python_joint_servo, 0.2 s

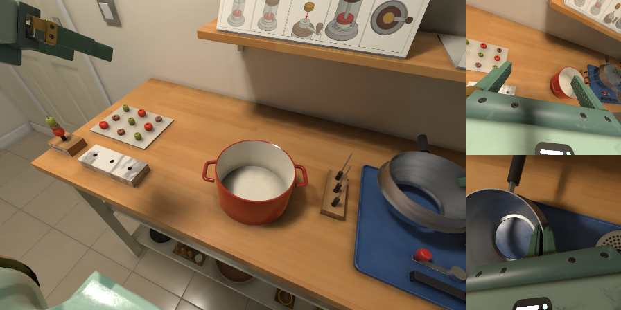R joints 73 55 -66 85 -125 75 -21, 611 -331 993, 45 22 -87, 45 -89 1, 4. L joints -1 68 58 134 -124 111 -5, 372 403 1245, 77 -22 -60, -11 -97 21, 110. Torso joints 355. Base. Camera 134 32 1391, 63 27 -73, 40 -92 0
right.servo_j([1.270, 0.958, -1.154, 1.482, -2.177, 1.301, -0.365])
right.gripper.move(0.004)
left.servo_j([-0.010, 1.188, 1.016, 2.333, -2.167, 1.931, -0.095])
left.gripper.move(0.110)
torso.move(0.355)
base.move(0.000, 0.000, 0.000)

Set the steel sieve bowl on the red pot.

right.servo_j([1.358, 0.984, -1.148, 1.550, -2.160, 1.412, -0.389])
right.gripper.move(0.000)
left.servo_j([-0.012, 1.186, 1.016, 2.332, -2.168, 1.930, -0.097])
